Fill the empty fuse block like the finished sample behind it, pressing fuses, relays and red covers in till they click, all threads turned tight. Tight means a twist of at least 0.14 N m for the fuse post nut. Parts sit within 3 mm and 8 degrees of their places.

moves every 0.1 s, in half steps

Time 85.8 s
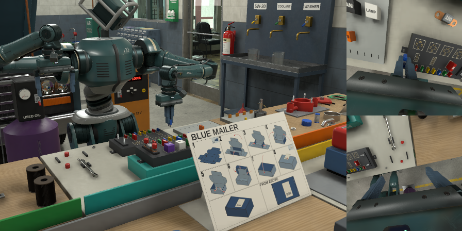C516 R394574576500600500416500446110e328549592 L496621630501600501416501445008e544571687

L409510449
L413514452e452510421
L432520462e458508440
L453522472
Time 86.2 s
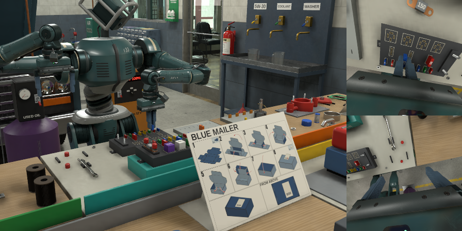C516 R394574576500600500416500446110e328549592 L478624620501600501416501445008e533574670

L476516485
hold
hold
L500500502
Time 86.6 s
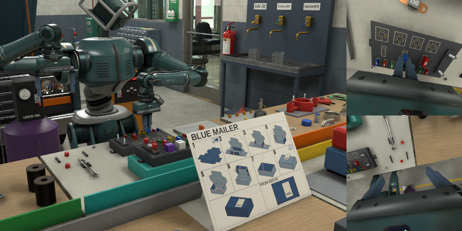C516 R394574576500600500416500446110e328549592 L475626618501600500416501445008e531575667

hold
L500506502
L500512502
L500520500
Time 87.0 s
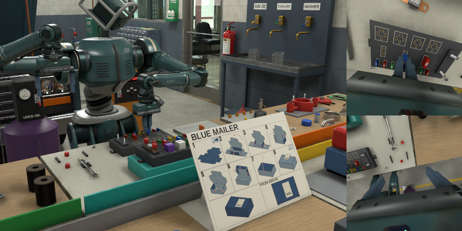C516 R394574576500600500416500446110e328549592 L475627619501600500416501445008e531576668

L500526500
L500530500
L500532500
L500532502
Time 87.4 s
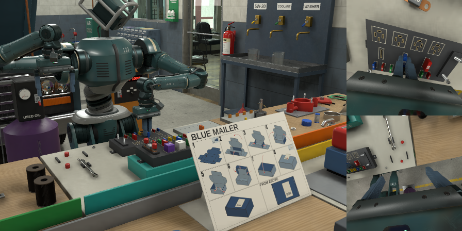C516 R394574577500600500416500446110e328549592 L475630618501600500416501445008e531578668

L500522502
L500510502
L500500502
L500496500
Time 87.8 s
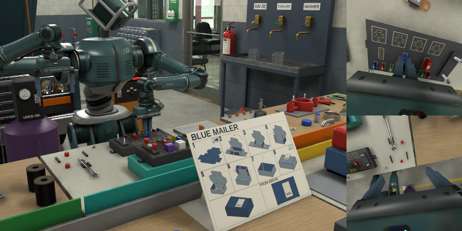C516 R394575576500600500416500446110e328549592 L475630618501600500416501445008e531578668

hold
hold
hold
L500500500
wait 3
L500500500500500500511
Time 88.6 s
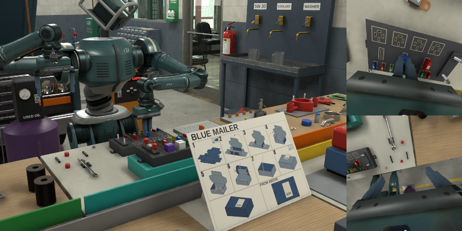C516 R394574576500600500416500446110e328549592 L475630618501600500416501445008e531578668

hold
hold
hold
hold
hold
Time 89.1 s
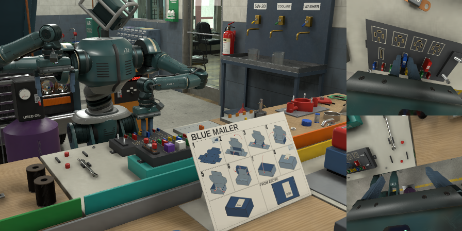C516 R394574576500600500416500446110e328549592 L475630618501600500416501445019e531578668

L500480500
L505460503
L528460516
L556474532
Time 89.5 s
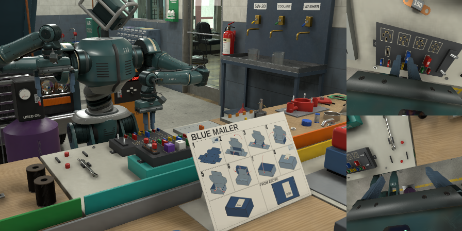C516 R394574576500600500416500446110e328549592 L479623621501600500416501445019e533575669

L578486544
L589492548
L591498549
L591502551
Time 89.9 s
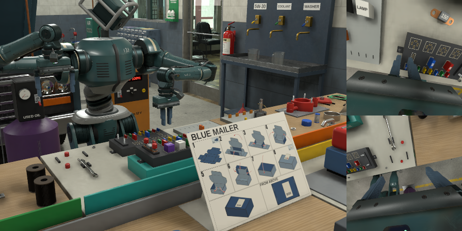C516 R394574576500600500416500446110e328549592 L498622631500600500416500445019e543573687

L591504551e534482597
L591504551
L593506549
L591510549
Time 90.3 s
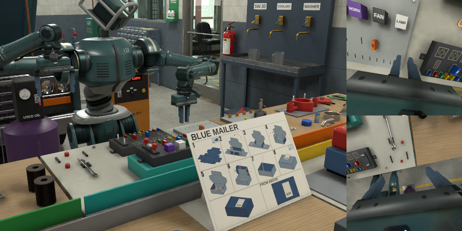C516 R394574576500600500416500446110e328549592 L518623642500600500416500445019e549570708

L591514549
L584516547
L568522538
L547524526
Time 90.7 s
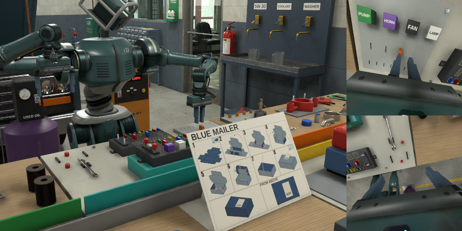C516 R394574576500600500416500446110e328549592 L534627651500600500416500445019e549568724

L525516513
hold
L500500500
hold
L500504500
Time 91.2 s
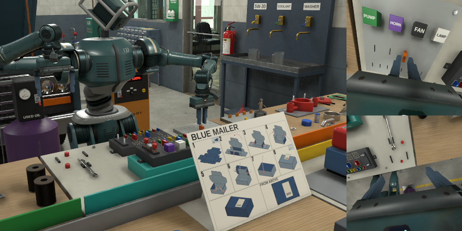C516 R394574576500600500416500446110e328549592 L536629653501600500416501445019e549568726

L500518498
L498530498
L498528500
L500518500
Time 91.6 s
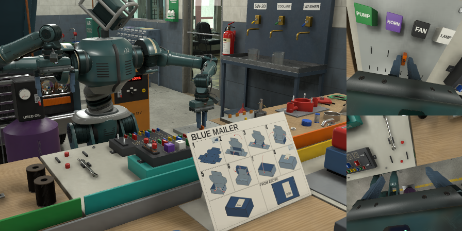C516 R394574576500600500416500446110e328549592 L535633652501600500416501445019e549570726

L500508500
hold
L500500500
L500500500500500500481
hold
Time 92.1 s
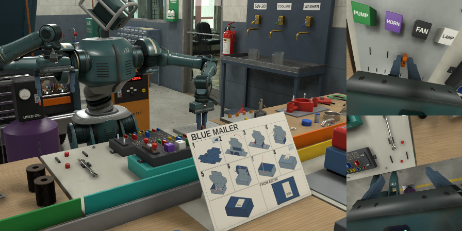C516 R394574576500600500416500446110e328549592 L536634652501600500416501445019e549570726

hold
hold
hold
hold
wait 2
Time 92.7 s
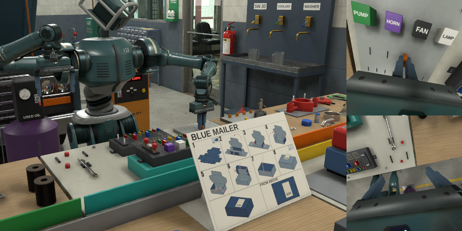C516 R394574576500600500416500446110e328549592 L536635652501600500416501445008e549570726

L500472500
L496444499
L477444489e504480483
L452462476
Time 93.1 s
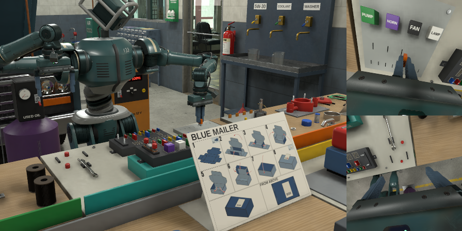C516 R394574577500600500416500446110e328549592 L532625651501600500416501445008e549568725

L430476462
L419486457
L414492456
L412496454
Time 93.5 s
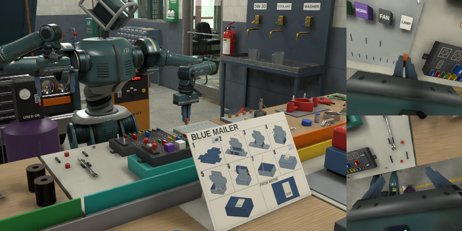C516 R394574576500600500416500446110e328549592 L515622641501600500416501445008e549569710

L412500454
L412502454
L414506456e475510413
L419510459
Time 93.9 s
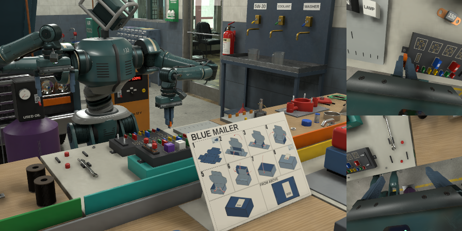C516 R394574576500600500416500446110e328549592 L498623633501600501416501445008e545572691

L435514465
L454518477
L477512489
hold
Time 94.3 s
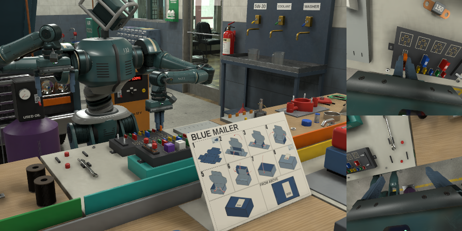C516 R394574576500600500416500446110e328549592 L488626627501600500416501445008e540575680

L500500500
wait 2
L502504500
L502512500
L502520500
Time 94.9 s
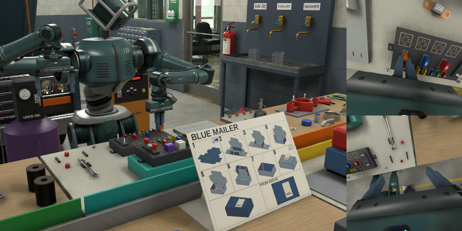C516 R394574576500600500416500446110e328549592 L488626627501600500416501445008e540576681

L500526500
L500530500
L500532500
L500530500
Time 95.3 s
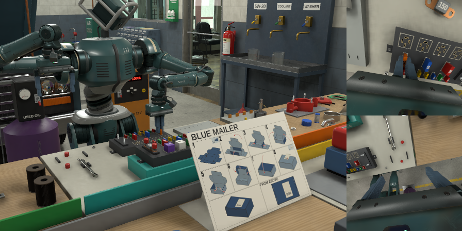C516 R394574577500600500416500446110e328549592 L488630627501600500416501445008e539577681

L500522500
L500510500
L500500500
L500498500
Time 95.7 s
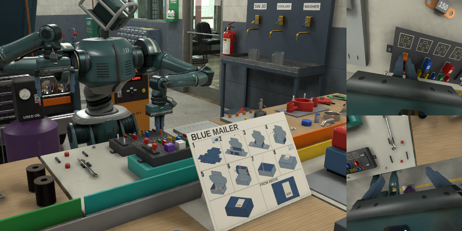C516 R394575576500600500416500446110e328549592 L488630627501600500416501445008e540578681

L500496500
hold
hold
L500500500
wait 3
L500500500500500500511
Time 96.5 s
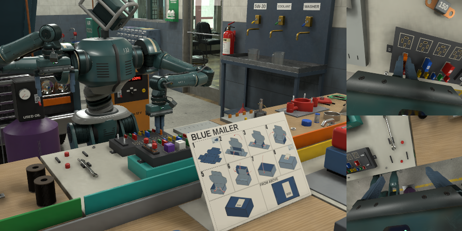C516 R394574576500600500416500446110e328549592 L488630627501600500416501445008e540578681

hold
hold
hold
hold
hold
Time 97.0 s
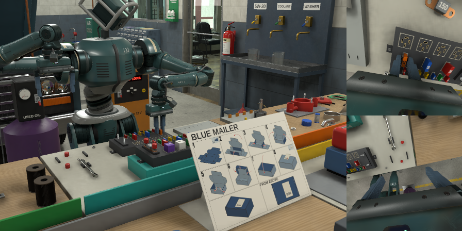C516 R394574576500600500416500446110e328549592 L488630627501600500416501445019e540578681

L500480500
L504460501500500500519
L530460508
L558474514
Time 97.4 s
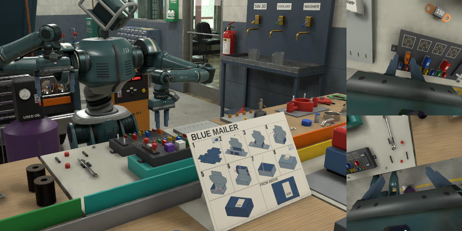C516 R394574576500600500416500446110e328549592 L492624628501600500416501445036e541575683

L582484519
L595492522
L599496521
L601500520
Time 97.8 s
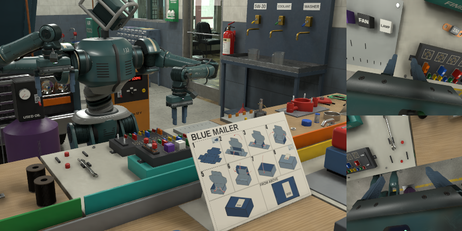C516 R394574576500600500416500446110e328549592 L512622632500600500416500445038e547572697

L599502521
L597504521
L599506521e507486552
L599508521e506486544
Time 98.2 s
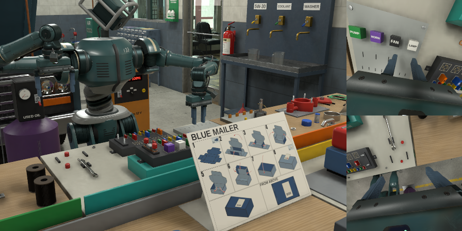C516 R394574576500600500416500446110e328549592 L531623637500600500416500445038e549570709

L597510521e504488536
L593514520
L573518516
L552524511
